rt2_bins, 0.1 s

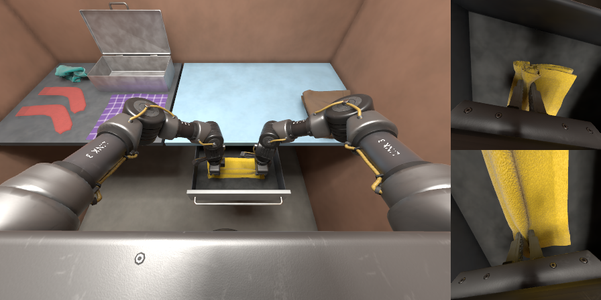R 476 -162 750, -1 0 -100, 100 0 -1, 13. L 477 47 750, 0 -1 -100, 100 0 0, 13. Base. Head 0 57. Camera 119 0 1506, 54 0 -84, 0 -100 0

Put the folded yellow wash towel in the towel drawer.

0 129 128 127 128 128 128 239 128 128 127 128 128 128 240 128 128 128 128 128
